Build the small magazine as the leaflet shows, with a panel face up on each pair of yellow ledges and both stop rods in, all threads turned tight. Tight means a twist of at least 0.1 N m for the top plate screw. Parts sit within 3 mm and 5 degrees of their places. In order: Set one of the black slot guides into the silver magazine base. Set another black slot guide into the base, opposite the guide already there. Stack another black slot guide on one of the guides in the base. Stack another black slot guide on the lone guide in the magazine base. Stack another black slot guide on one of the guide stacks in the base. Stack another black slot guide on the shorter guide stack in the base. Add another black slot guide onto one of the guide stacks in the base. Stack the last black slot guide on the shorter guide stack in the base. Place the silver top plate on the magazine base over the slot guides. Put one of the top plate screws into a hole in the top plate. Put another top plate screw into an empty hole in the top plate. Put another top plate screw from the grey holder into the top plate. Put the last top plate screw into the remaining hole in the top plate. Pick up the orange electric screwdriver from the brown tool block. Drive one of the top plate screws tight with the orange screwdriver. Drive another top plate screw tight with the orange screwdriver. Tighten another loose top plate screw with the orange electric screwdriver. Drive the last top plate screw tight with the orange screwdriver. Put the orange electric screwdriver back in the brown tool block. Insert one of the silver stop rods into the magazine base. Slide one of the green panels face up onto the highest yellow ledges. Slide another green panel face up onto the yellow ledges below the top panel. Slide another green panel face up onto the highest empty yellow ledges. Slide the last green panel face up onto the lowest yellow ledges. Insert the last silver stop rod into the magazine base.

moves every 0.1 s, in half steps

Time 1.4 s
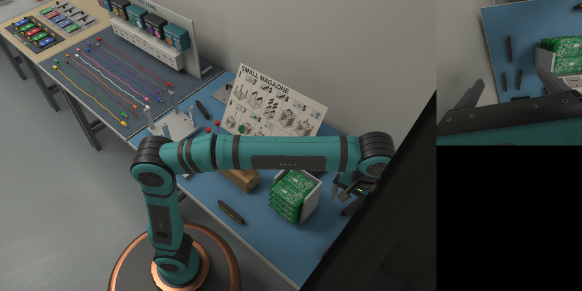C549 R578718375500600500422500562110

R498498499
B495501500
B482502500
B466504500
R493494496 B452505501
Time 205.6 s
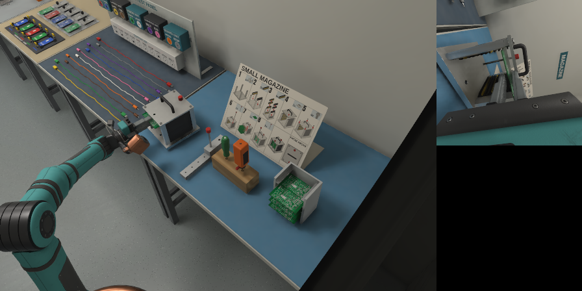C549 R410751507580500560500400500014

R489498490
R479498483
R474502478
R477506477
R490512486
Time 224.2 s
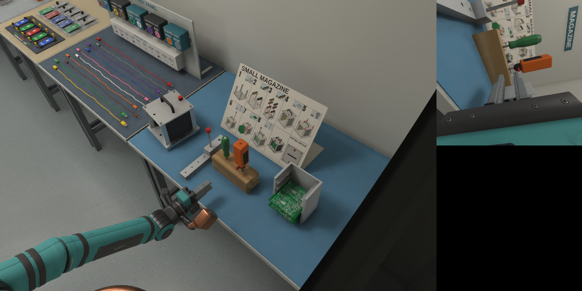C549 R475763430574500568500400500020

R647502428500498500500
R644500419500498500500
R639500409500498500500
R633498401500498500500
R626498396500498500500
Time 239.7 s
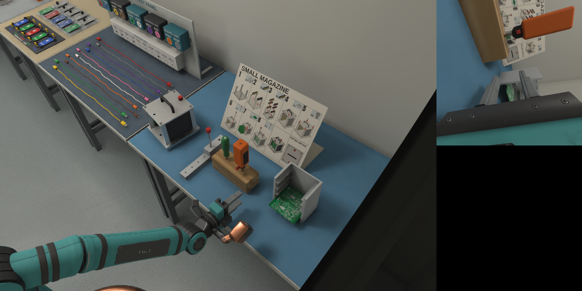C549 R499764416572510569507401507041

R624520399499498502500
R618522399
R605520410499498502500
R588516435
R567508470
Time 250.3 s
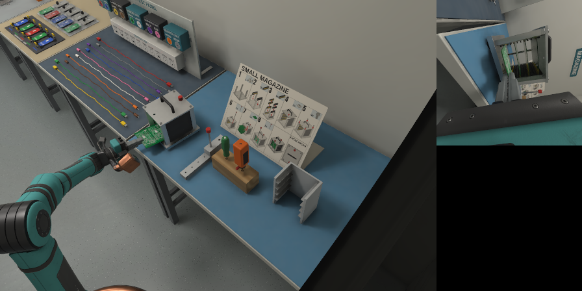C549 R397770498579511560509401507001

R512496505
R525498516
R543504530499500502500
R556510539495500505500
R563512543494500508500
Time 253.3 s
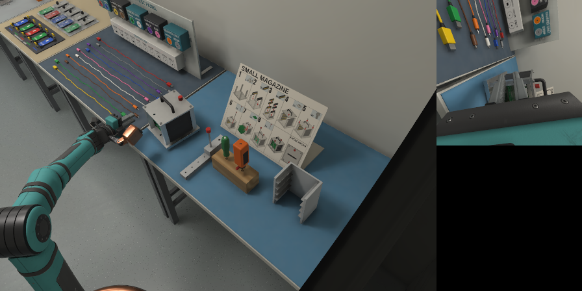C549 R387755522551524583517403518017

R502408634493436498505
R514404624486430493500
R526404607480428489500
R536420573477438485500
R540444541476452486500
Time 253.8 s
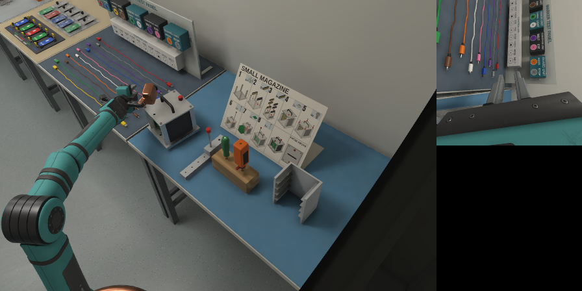C549 R391738545510533594499406534022

R540458518478464487500
R540464510478470487503
R550466503476470488505
R579466485464464483500
R610466461453462479503
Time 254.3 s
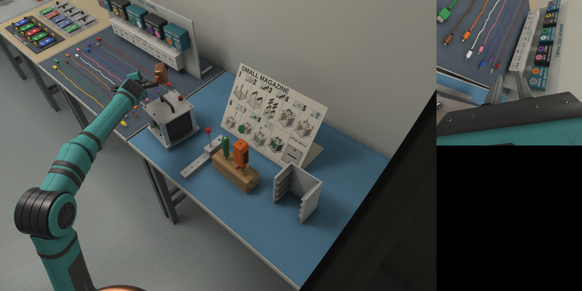C549 R400731547494549587482414547027

R632470436446466477500
R638472418444472477503
R637474408447480479500
R633476401448486483503
R630474395450492484500
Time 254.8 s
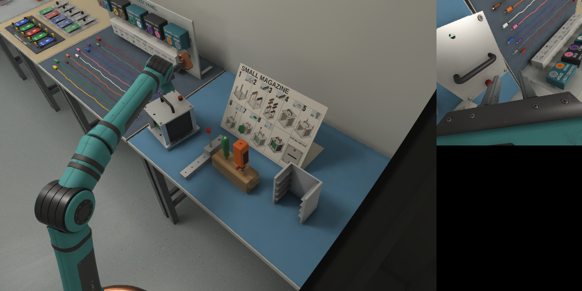C549 R430726529489581557458444571036

R624472389451498486500
R619470386453500488500
R613464381454504489500
R610460378454506489500
R605460373452508492500
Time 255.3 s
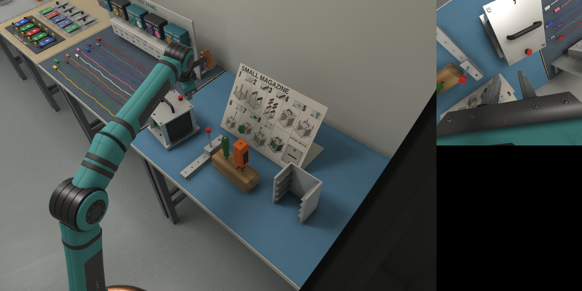C549 R453720508495595531455471584036

R600464370453510494500
R591484375455512495500
R570534399464510497500
R548584431474508496500
R523616463
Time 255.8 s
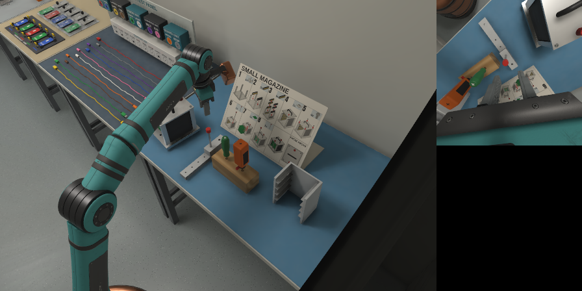C549 R470721485499600503461497592036

R506612482
R497586490
R494554493500500500500
R497528497
hold
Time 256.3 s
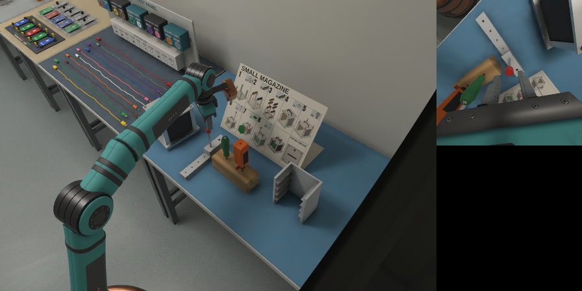C549 R471739482500600500462500592036

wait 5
R498496499
hold
hold
hold
R499516498
R498534499
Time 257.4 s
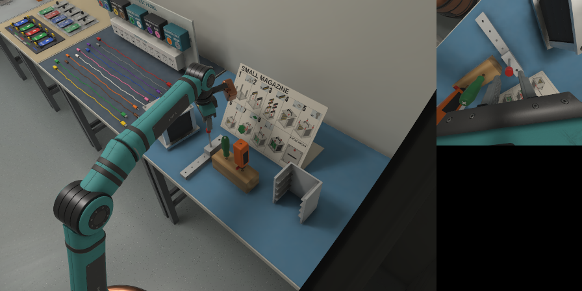C549 R471739483500600500462500592036

R498546499
R498542499
R499526496
R499512496500500500464
hold
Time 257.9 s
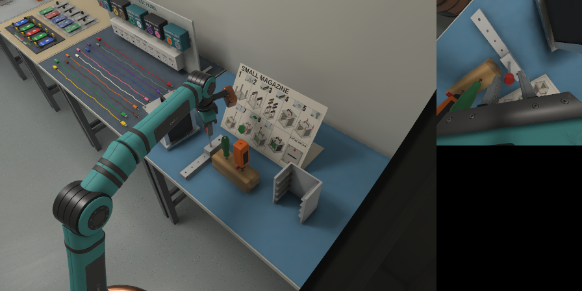C549 R471747482500600500462500592033

hold
hold
R499494498
R499480498
R499458498
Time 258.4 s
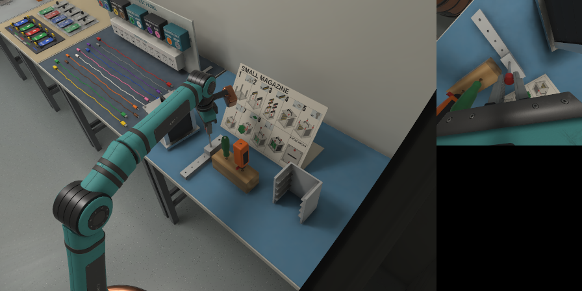C549 R471747482500600500462500592018

R499426498
R496402499
R485392506
R467392515
R437394529
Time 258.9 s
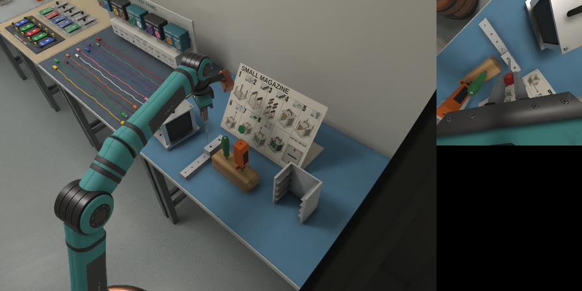C549 R468727484500600500462500592018

R409394540
R383404552
R369422559
R360440566
R356454567
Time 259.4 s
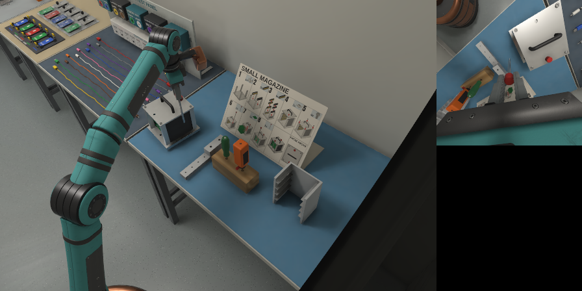C549 R443709496501600500462500592018

R352464568
R356474567
R372486557
R398498545
R435512528
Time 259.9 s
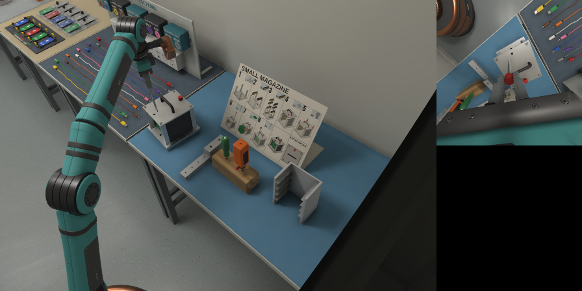C549 R416706509500600500462500592018

R468522513
R488520503
hold
hold
hold
hold
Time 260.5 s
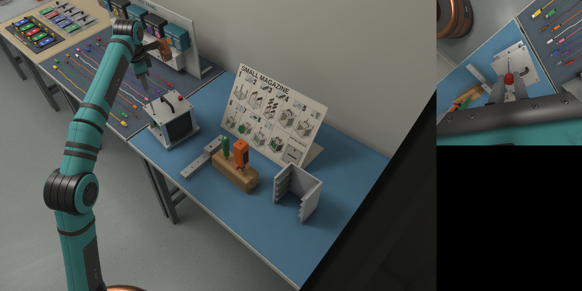C549 R413709510500600500462500592018

hold
R501496496
R503496495
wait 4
R499500496
R499504496
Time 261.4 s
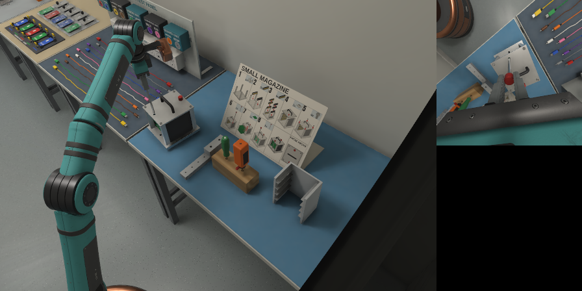C549 R414709510500600500462500592018

R499510496
R501514496
R501520496
R501528496
R499546496
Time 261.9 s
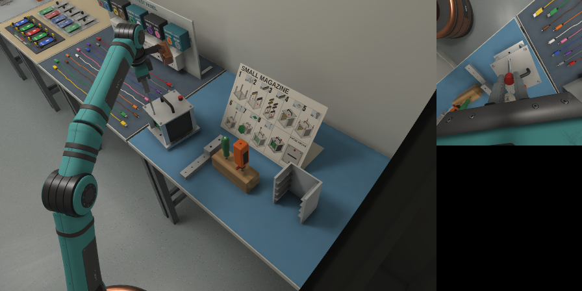C549 R414713510500600500462500592018

R499564496
R499582496
R501590496
R501594496
R501590498
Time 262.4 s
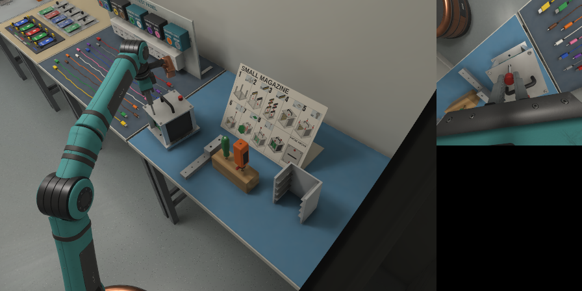C549 R413728510500600500462500592018

R501572496
R501550496
R499532496
R499522496
R499520496
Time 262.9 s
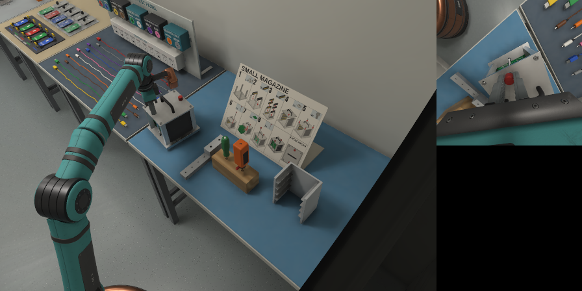C549 R414742510500600500462500592018

R499516496
R499512496500500500500
hold
hold
hold
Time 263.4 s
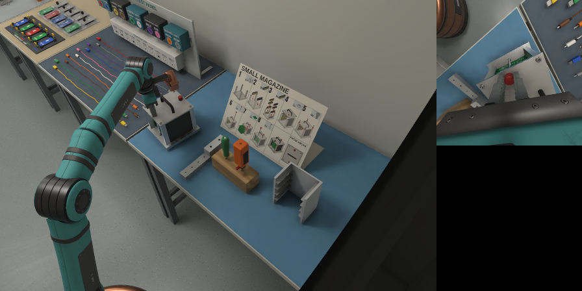C549 R414745510500600500462500592018

R501496496500500500519
hold
hold
hold
R500494500
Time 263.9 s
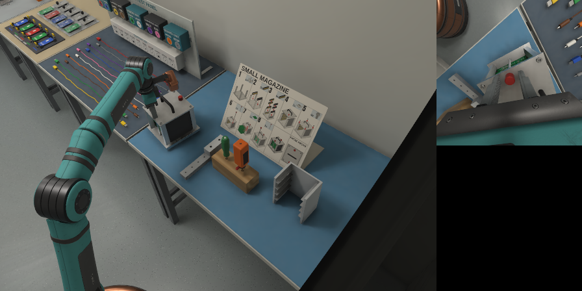C549 R414745510500600500462500592037

R499484498
R499468498
R499436496
R501408496
R501388498
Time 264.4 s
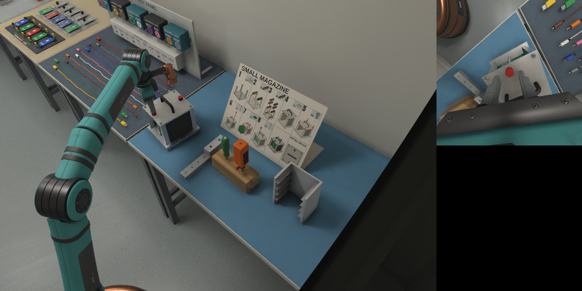C549 R413734510500600500462500592037

R501386498
R499406498
R499432498
R499464498
hold
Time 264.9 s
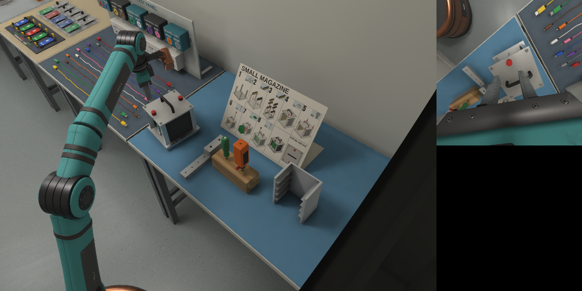C549 R413719510500600500462500592037

R501494496
hold
hold
hold
hold
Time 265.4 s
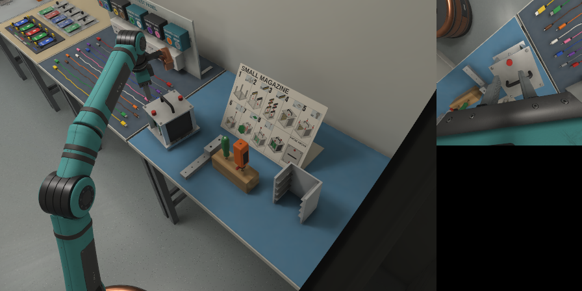C549 R414719510500600500462500592037

hold
hold
hold
hold
hold
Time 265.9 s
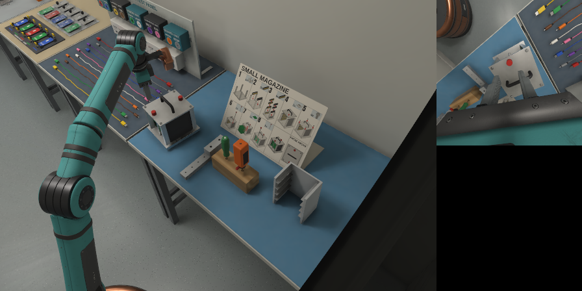C549 R414719510500600500462500592037

done
